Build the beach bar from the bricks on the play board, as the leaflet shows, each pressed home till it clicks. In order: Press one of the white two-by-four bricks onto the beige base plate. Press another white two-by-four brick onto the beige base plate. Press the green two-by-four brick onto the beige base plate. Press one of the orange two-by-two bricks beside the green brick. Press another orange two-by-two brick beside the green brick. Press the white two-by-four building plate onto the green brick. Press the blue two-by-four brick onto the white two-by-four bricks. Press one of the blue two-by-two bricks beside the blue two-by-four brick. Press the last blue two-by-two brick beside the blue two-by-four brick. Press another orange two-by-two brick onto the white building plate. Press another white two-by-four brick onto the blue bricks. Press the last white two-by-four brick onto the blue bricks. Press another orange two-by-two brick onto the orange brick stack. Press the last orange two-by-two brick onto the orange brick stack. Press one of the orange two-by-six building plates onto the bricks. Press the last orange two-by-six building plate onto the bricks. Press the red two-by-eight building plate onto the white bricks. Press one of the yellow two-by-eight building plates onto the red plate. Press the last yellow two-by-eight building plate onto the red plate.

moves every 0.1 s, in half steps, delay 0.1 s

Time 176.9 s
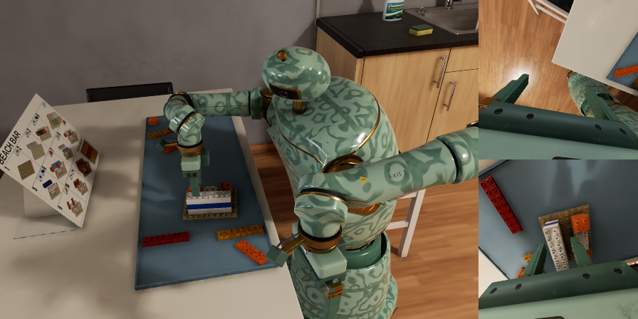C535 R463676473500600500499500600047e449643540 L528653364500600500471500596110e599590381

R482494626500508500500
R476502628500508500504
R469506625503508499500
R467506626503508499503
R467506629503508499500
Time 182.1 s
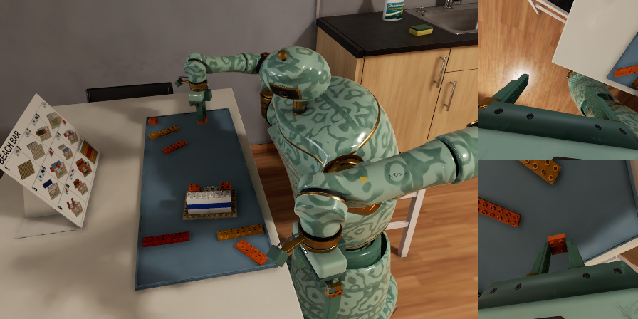C535 R459682584500600501520499598030e521642617 L528653364500600500471500596110e599590381

R471488366498492499500
R474488364498492499500
R483488363498492499500
R490488362497492501500
R500490360497492501500e386494419
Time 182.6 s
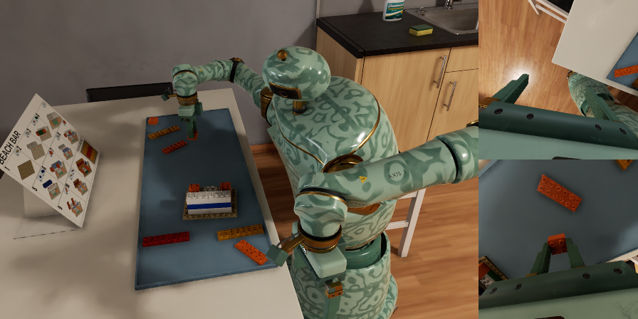C535 R453679550500600501513499599030e490642608 L528653364500600500471500596110e599590381

R511490361498492499500
R524490365498492499500
R539490368498492499500
R554490373498492499500
R568488380497492501500
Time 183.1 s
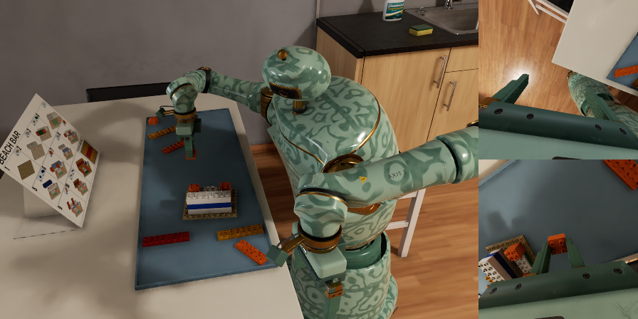C535 R456676515500600501506499600030e463641584 L528653364500600500471500596110e599590381

R586488395497492501500
R598490411498494499500
R594504434499494497500
R578520453499494497500
R547532476
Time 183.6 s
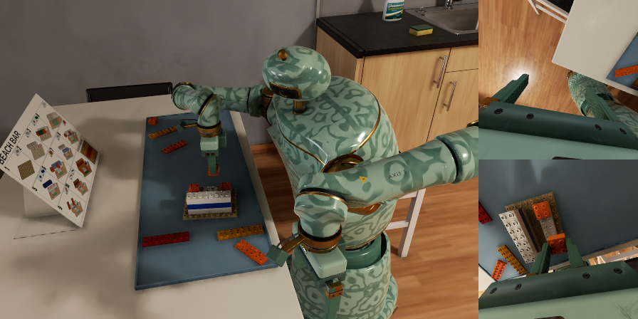C535 R475674491499600500500500600030e450642553 L528653364500600500471500596110e599590381

R520534490500498500500
R505524498
hold
hold
hold
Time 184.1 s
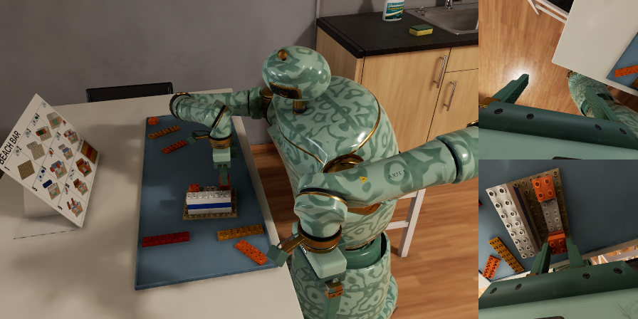C535 R483681487500600500498500600030e449647547 L528653364500600500471500596110e599590381

hold
R500500500
R501504498
R503508499
R503510499
R502510501
R502510501
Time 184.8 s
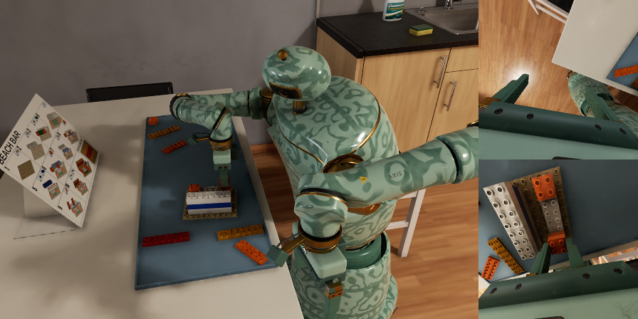C535 R483683486500600500498500600030e449648547 L528653364500600500471500596110e599590381

R502498501
hold
hold
hold
hold
hold
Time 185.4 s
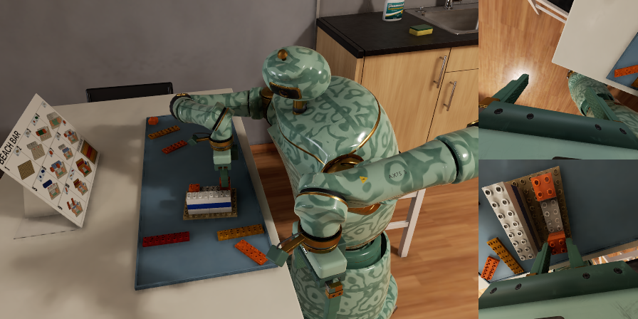C535 R483683486500600500498500600030e449648547 L528653364500600500471500596110e599590381

hold
R502500501
R504502502
R506502501
hold
R502498496
R499498497
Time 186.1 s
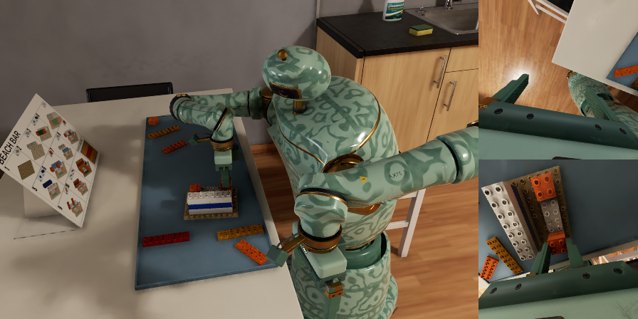C535 R484683486500600500498500600030e449648546 L528653364500600500471500596110e599590381

R498500504
R498500508
R500504504
R503508499
R502512496
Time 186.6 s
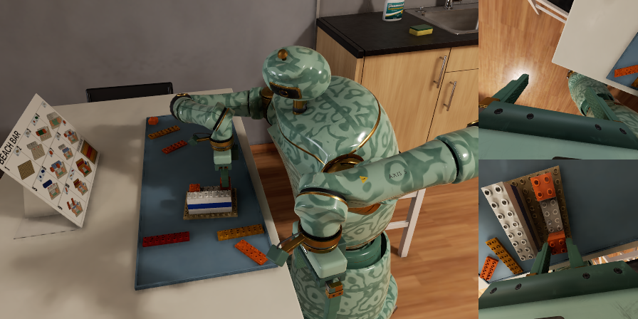C535 R483683487500600500498500600030e450648547 L528653364500600500471500596110e599590381

R501516498
R501520498
R501500498
hold
hold
